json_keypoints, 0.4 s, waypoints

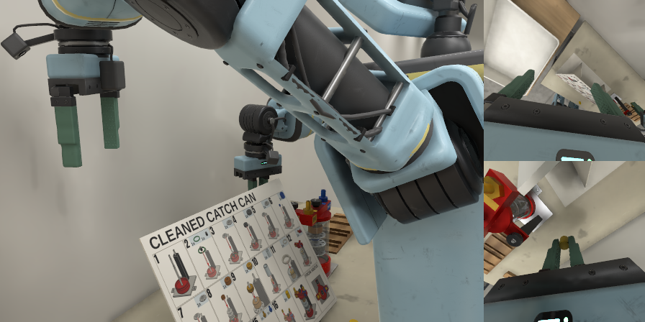R 418 -151 183, 1 0 -100, 46 89 1, 17. L 402 356 411, 0 0 -100, 40 -92 0, 110. Base. Camera -50 755 515, 48 -85 -21, -87 -49 -2
{"right": {"points": [416.0, -151.6, 303.1, 409.1, -167.5, 182.9, 426.0, -134.7, 183.2]}, "left": {"points": [401.7, 356.3, 530.8, 427.7, 296.7, 410.9, 376.2, 416.1, 410.8]}, "base": [0.0, 0.0, 0.000]}

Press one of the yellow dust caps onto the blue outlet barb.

{"right": {"points": [324.9, -242.2, 351.1, 319.1, -256.0, 231.1, 330.6, -228.5, 231.1]}, "left": {"points": [401.4, 356.1, 531.2, 427.4, 296.6, 411.2, 376.0, 416.0, 411.2]}, "base": [-0.1, -0.1, 0.000]}
